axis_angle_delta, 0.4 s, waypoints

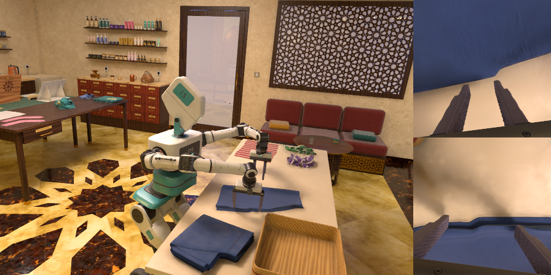R 551 -31 36, -11 29 -95, -94 -34 0, 124. L 483 265 82, 0 0 -100, -94 -35 0, 46. Base. Camera 1102 -1353 857, -51 81 -30, 84 54 5

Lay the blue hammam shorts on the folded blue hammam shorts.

right position: 1.3 1.9 2.3; rotation: -0.94 -0.34 -0.02 3.0; gripper: 11.8
left position: 0.0 0.0 0.0; rotation: 0.64 -0.67 -0.38 0.1
